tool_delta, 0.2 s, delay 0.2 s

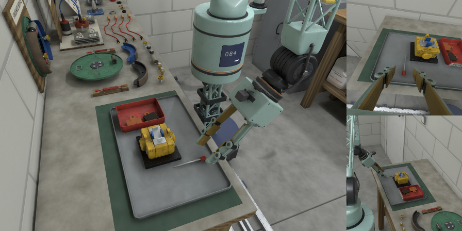R 118 577 475, -58 79 -18, -30 0 95, 67. Base. Camera 637, 0 68 74, 100 -1 0

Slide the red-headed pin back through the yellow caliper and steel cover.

R496500512500500500470 B500500500
